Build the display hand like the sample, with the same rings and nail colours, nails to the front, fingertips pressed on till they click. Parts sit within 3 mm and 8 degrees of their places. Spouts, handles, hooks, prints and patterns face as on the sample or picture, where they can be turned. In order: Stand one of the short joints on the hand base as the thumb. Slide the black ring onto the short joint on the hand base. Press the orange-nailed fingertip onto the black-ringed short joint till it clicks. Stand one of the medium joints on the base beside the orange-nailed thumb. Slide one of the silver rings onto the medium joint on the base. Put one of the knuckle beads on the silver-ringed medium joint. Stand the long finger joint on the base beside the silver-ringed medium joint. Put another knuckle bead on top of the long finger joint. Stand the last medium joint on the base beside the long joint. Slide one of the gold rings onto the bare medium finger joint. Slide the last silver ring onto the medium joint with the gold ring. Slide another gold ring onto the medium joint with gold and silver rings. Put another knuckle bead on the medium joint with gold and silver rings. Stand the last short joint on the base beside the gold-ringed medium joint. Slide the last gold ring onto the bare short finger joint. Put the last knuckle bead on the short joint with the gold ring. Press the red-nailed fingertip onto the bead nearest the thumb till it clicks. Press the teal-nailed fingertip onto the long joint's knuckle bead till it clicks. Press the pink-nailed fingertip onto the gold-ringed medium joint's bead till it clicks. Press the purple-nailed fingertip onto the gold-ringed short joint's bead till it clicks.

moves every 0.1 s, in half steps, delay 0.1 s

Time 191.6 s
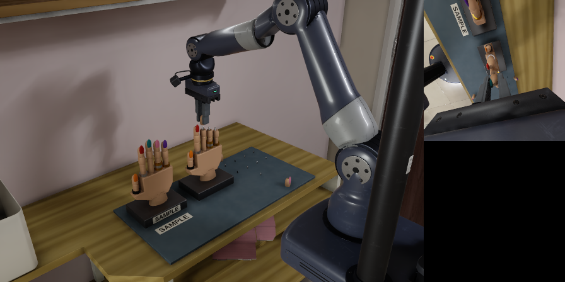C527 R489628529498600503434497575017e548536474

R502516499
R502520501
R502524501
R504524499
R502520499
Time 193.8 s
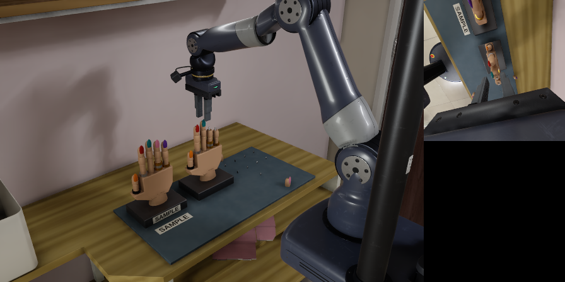C527 R491622529498600503432497573027e550534472

R585532497498486499500
R585554497500486500500
R582562496501486498500
R580566496499486498500
R577566497499486498500
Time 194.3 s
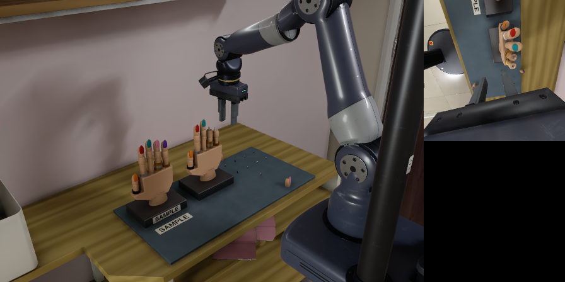C527 R511630529498600502423498564034e559529470

R577566497501486498500
R577566497501486498500
R577566497500486500500
R577566497500486500500
R575566497501486498500
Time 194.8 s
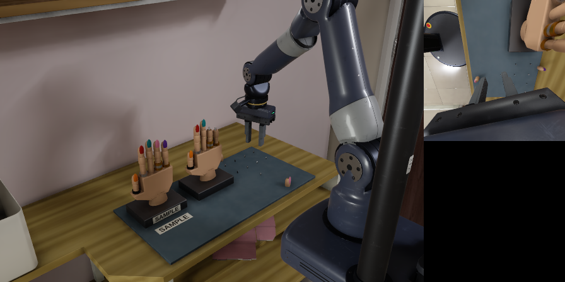C527 R530646528499600501416499554034e564530475

R575568497501486498500
R573568496501488498500
R567564497499488498500
R554556498499490498500
R540546498500492500500
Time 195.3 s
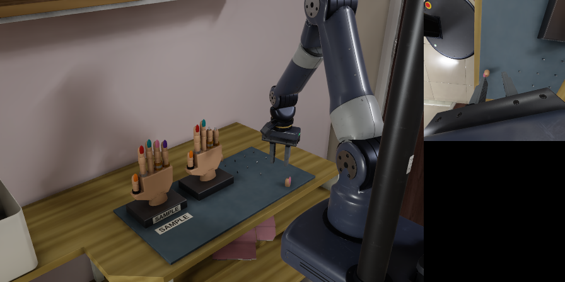C527 R552667527500600500409500542034e567535486

R527536499500494500500
R515522500
hold
hold
hold
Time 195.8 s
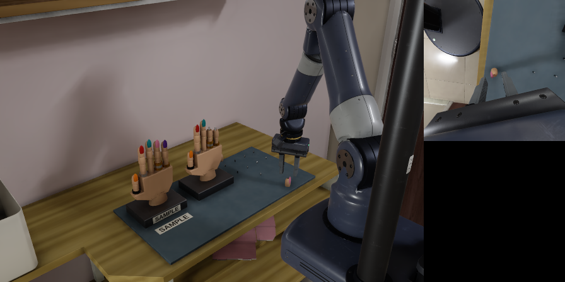C527 R558675527500600500407500537034e569539493

hold
hold
R500500500
R498500499
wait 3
R502522499500498500500
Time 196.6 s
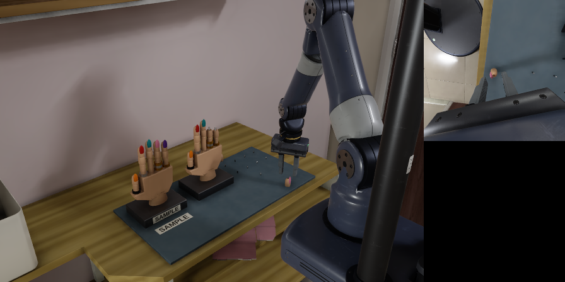C527 R558675527500600500407500538034e569539493

R502544499500496500493
R502546501500494500500
R502536501
R502520499502498501500
hold
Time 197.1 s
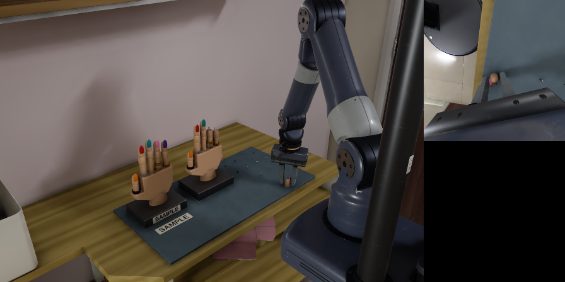C527 R558685527500600500406500534027e567545500

hold
R500498500500500500473
hold
hold
hold
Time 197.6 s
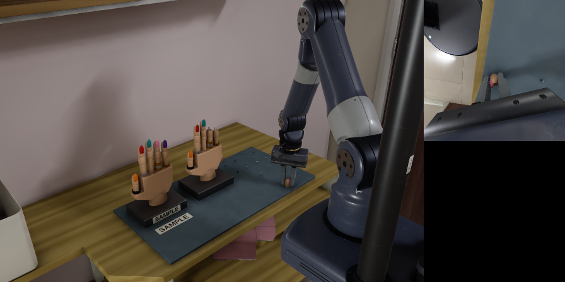C527 R558685527500600500406500534017e567546500

R500496500
R498480499
R492460500500504500500
R471440501500510500500
R447426505502514501500
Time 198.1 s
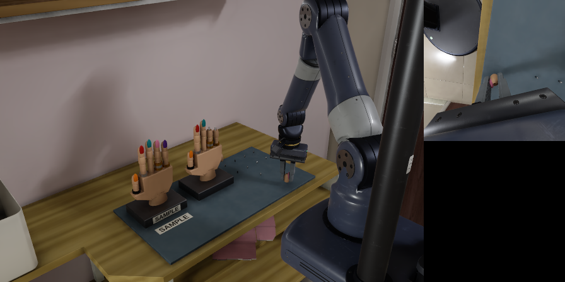C527 R557679527500600500407500536017e567543497

R431422505501516502500
R424422507499518502500
R419422508499520502500
R417424508499520502500
R417426508501518502500
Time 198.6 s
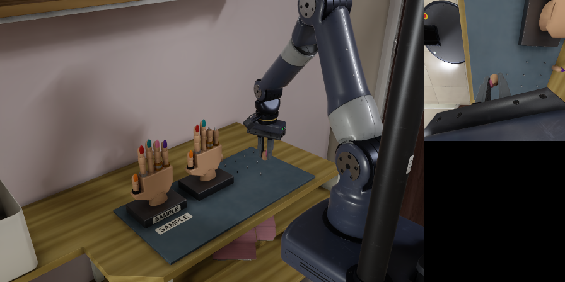C527 R539660529500600501413499550017e563534482

R419426508501518502500
R417426508499518502500
R417428508499518502500
R415430509501518502500
R417434510501518504500
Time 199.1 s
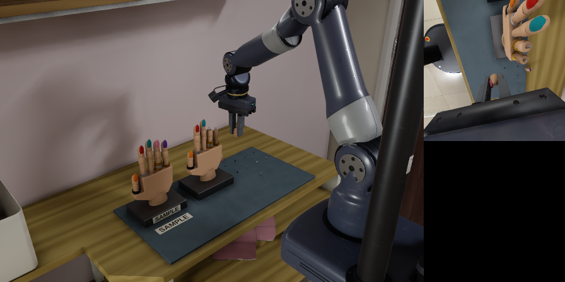C527 R516639531499600502423498564017e558532474

R424442507499516504500
R434454506499514502500
R451474506502510501500
R468492504501506502500
R485498502499504502500
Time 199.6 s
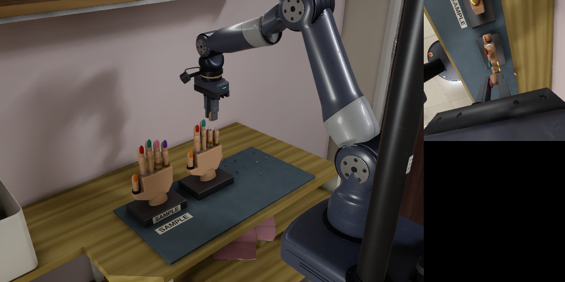C527 R495626533498600504434496575017e551534474

hold
hold
R502500499
R502502499
R502516499500502500500
R502532499499504498500
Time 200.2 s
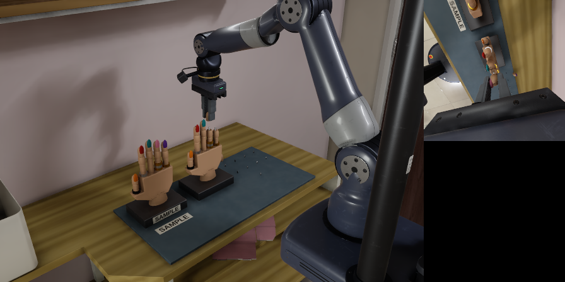C527 R494626534497600503435496576017e550535475

R502530499
R502520501500500500500
R502518499
R502520499
R502522499
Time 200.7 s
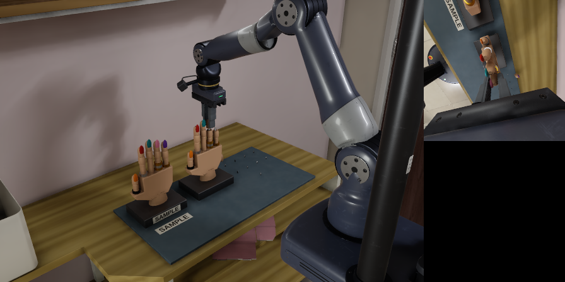C527 R494633534498600503436497577017e548537477

R502524499
R502522501
hold
hold
R502506499
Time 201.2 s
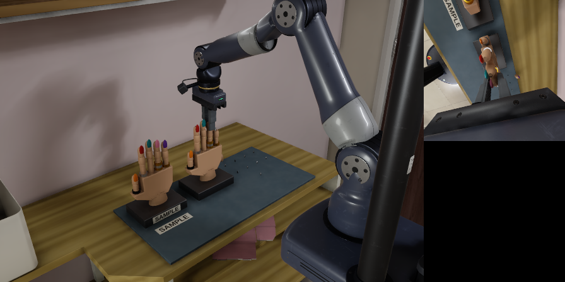C527 R494635534498600503436496577017e548537478

R502498499
R502496499
hold
hold
R502496499500500500510
hold
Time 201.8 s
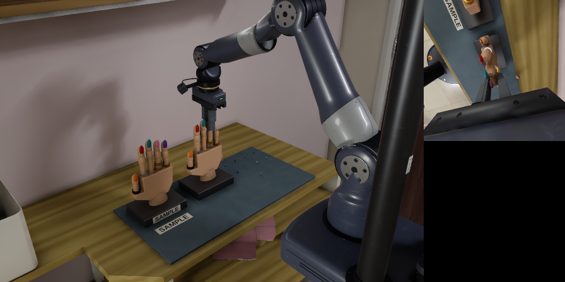C527 R494635534498600503436497577017e548537477

hold
hold
R500488500
R500472500
R503450503
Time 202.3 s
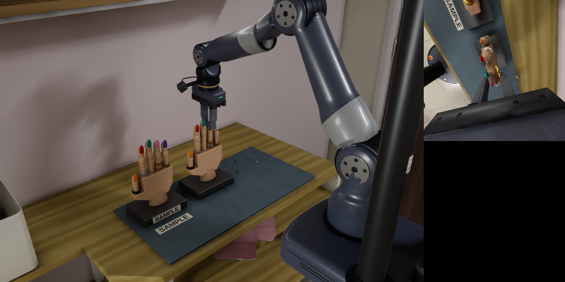C527 R494633534498600503436497577027e548537477

R508428510
R510448532498498499507
R516502558
R519552571
R518576567500498500500
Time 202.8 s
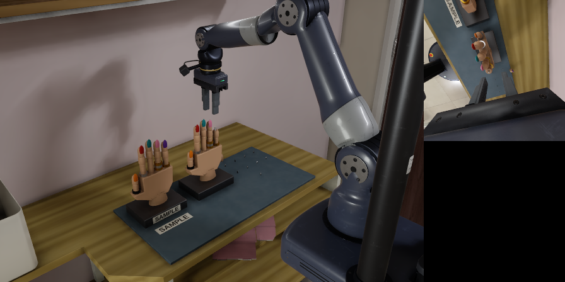C527 R496625543499600502435498576034e550537479

R516584560500498500500
R515586555501498498500
R515586553501498498500
R515586553500498500500
R514586551
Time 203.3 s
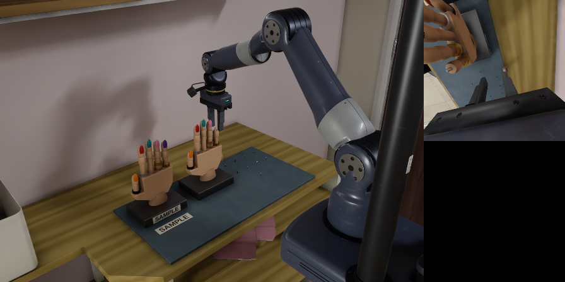C527 R500649559500600501434499575034e545551495

R512586549500498500500
R512580542
R512570534
R508556525500500500500
R504542516
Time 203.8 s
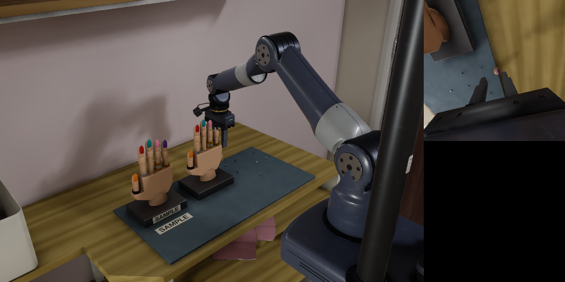C527 R503671571500600500433500574034e542567507

R502524507
R502508501
hold
hold
hold
R502520499500494500500
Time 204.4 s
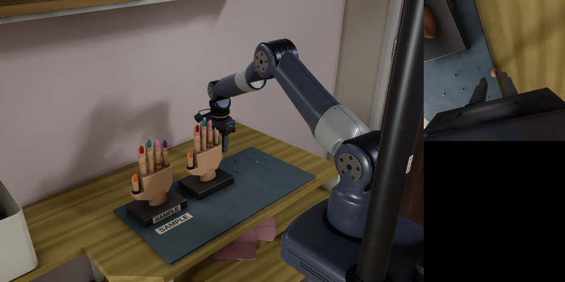C527 R503676572500600500433500574034e542573510

R502540501500490500493
R502544501500490500500
R501534498500490500500
R501518498
hold
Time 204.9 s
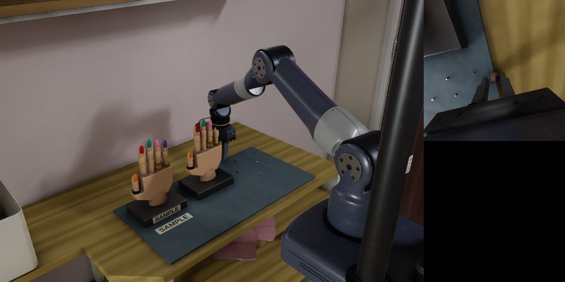C527 R503684572500600500427500569027e540578512

R502500499
R502500499500500500473
hold
hold
hold
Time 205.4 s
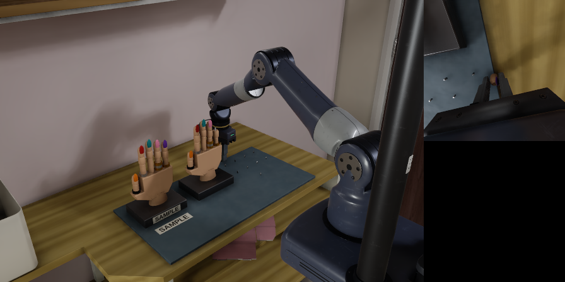C527 R503685572500600500427501568018e540579512

R501494498502502501500
R500472500502516501500
R502450499500530500500
R502448499500536500500
R502458499500536500500
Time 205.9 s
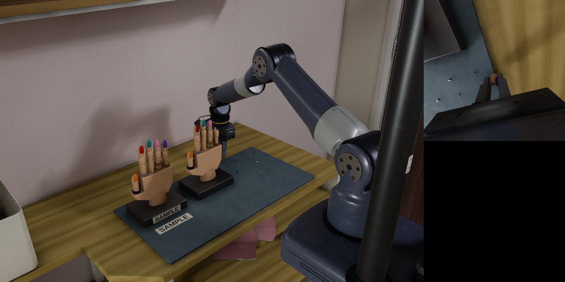C527 R503680572500600500435500576017e541575511

R500464500499536502500
R500466500499538502500
R502466499500538500500
R502464499500536500500
R501464498500536500500
